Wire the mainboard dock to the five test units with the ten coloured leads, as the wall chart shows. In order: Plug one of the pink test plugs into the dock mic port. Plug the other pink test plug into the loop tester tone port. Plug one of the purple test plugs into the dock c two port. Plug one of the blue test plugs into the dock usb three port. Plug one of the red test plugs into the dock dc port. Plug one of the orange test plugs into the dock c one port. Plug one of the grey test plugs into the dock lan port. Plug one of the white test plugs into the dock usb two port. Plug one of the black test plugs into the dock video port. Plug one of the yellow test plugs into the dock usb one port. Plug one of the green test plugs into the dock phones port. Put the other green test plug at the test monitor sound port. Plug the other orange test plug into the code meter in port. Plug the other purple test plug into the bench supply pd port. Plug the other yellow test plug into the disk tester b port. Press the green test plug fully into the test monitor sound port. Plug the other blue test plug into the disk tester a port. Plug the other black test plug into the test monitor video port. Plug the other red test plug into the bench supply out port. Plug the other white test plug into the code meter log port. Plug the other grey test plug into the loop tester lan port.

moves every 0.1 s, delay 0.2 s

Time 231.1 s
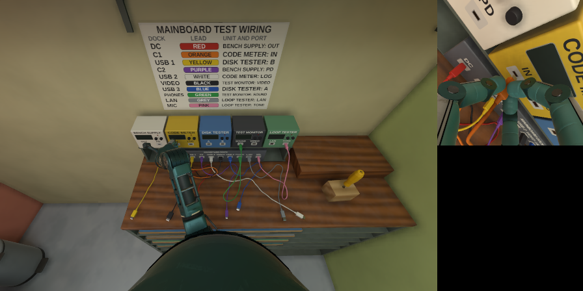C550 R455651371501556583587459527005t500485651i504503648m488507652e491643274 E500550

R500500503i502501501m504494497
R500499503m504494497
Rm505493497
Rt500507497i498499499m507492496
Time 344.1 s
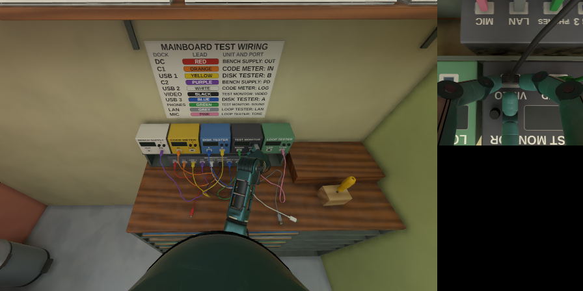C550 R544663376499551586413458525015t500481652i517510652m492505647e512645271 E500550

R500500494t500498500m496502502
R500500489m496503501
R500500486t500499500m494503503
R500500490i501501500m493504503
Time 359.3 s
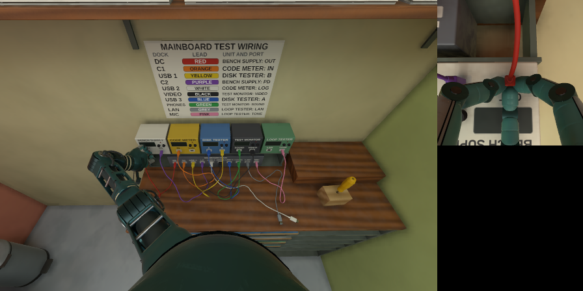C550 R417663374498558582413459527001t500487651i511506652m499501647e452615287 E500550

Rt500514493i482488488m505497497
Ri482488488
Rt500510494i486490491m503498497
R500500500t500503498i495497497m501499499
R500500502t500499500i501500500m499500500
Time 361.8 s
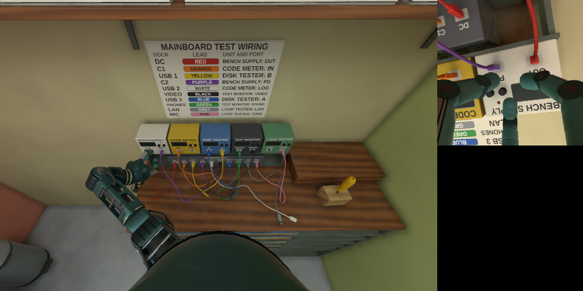C550 R428659362513537592432436535028t500477653i519511652m480511653e461630275 E500550

R561499480519525510500
R563499486519525511500
R563499490519524512500
R564500494518523512500
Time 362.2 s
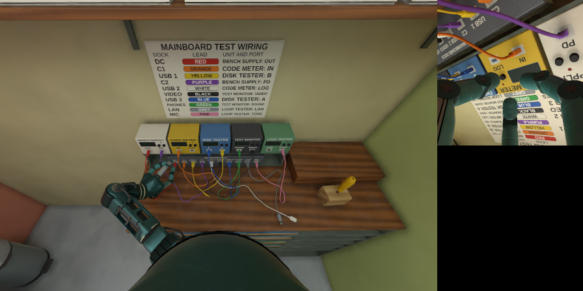C550 R452659353541517590456417535028t500477653i519511652m480511653e473640267 E500550

R564500495518523511500
R565500497518523511500
R564500498518523511500
R564501498518522511500
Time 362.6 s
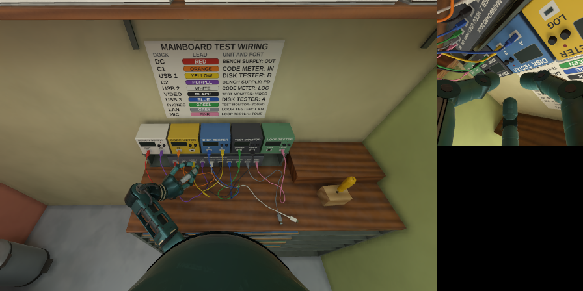C550 R479658349567505574481404523028t500477653i519511652m480511653e483645263 E500550

R564501496518522510500
R564501493518523510500
R563501491519523510500
R563501489520523511500
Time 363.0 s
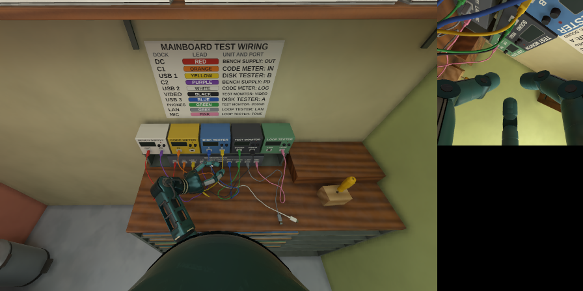C550 R506658347587501550501400500028t500477653i519511652m480511653e491646263 E500550

R562503487521523511500
R561508485521524511500
R560515483521523511500
R557522482518521511500
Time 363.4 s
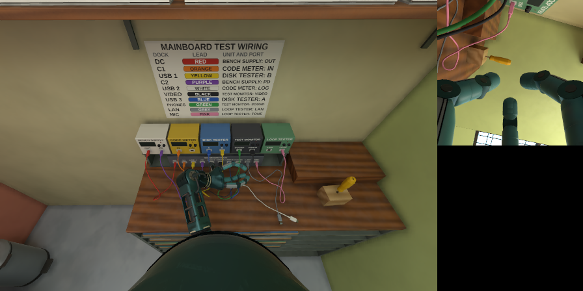C550 R530659343597504523510404474028t500477653i519511652m480511653e497647264 E500550

R554529480516520511500
R552531478515519511500
R551532477516519511500
R549532476518520511500
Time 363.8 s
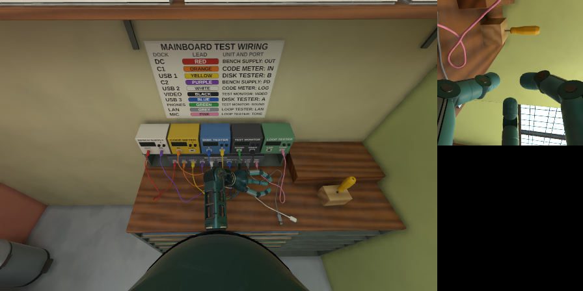C550 R557668334598520491511419443028t500477653i519511652m480511653e503647264 E500550

R546531476521522511500
R538528479522522511500
R529524482521520511500
R518519487518516509500
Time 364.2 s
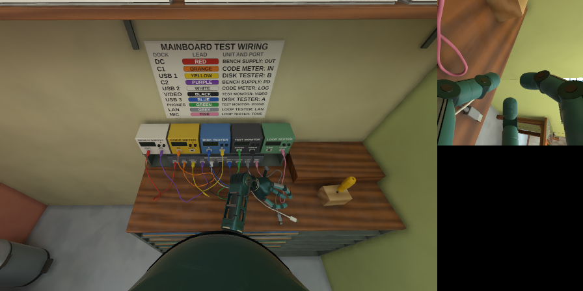C550 R577681324587539470502437422028t500477653i519511652m480511653e510647264 E500550

R510513491514512507500
R504507495508507504500
hold
hold
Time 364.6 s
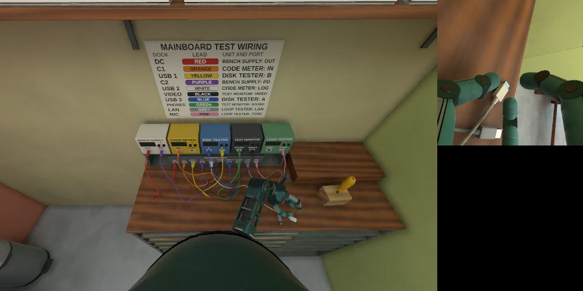C550 R585690318572559463488458410028t500477653i519511652m480511653e513647263 E500550

hold
R500500495500498501500
R500501489501497503500
R500502487502496505500
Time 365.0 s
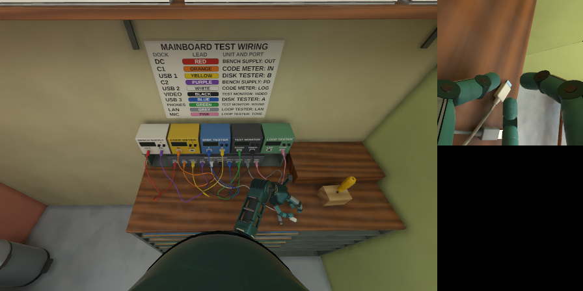C550 R585691318570561463487461409028t500477653i519511652m480511653e514647263 E500550

R500504489503496506500
R501508491502497505500
R501512494501498503500
R500515497
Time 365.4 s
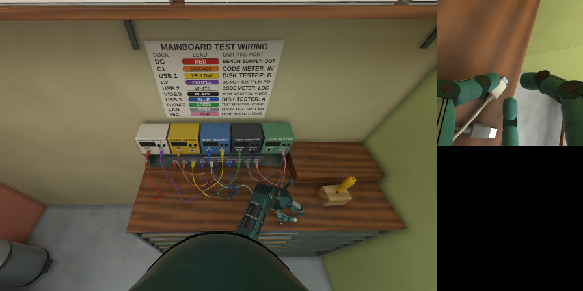C550 R585692314568566468494462408028t500477653i519511652m480511653e512648258 E500550

R499515498
R500510499
hold
hold
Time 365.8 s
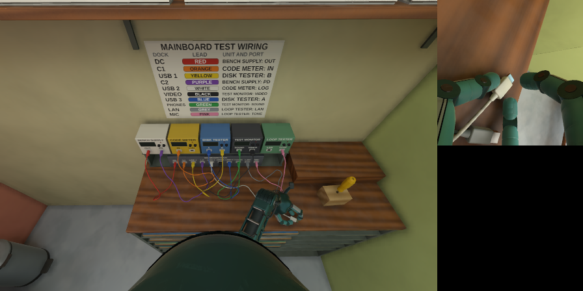C550 R585697312567568470496463407028t500477653i519511652m480511653e512648256 E500550

R500505499t500502500i498499500m503498499
R500508500t500504500i496498500m505497499
Rm504498500
R499506498t500502501i496498500m503498501
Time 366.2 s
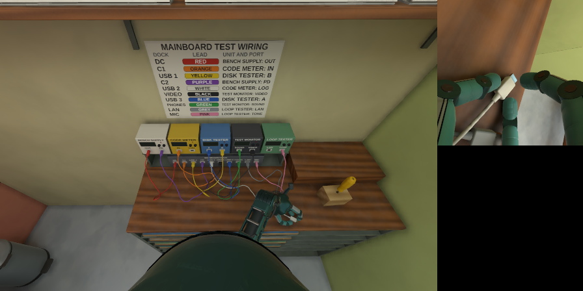C550 R586698312567568471496463407026t500479652i519511652m481511652e512648256 E500550

Rt500497501i496498500m498501501
R500506498i496498500
Rt500500501i499499499m502499499
Rt500503499i496498497m506497498
